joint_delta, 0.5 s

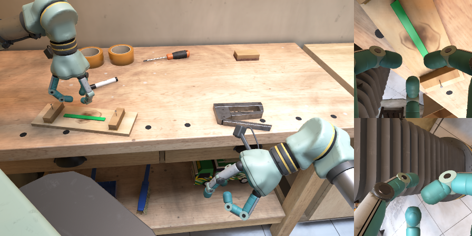R joints 73 41 -74 96 -81 105 -113, 383 -94 52, -58 58 -57, 40 -41 -82, 10, tips 0 0 147, 17 9 109, -17 10 108. L joints 83 69 -64 122 -133 136 33, 382 355 87, 0 0 -100, 85 52 0, 30, tips 0 23 132, 20 -11 133, -20 -12 133. Torso joints 301. Camera 84 -230 527, 60 47 -64, 63 -78 2

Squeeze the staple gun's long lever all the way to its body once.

R500500500500500500500499t500500500i500500500m500500500 L500500500500500500500603t500556515i549472514m450471514
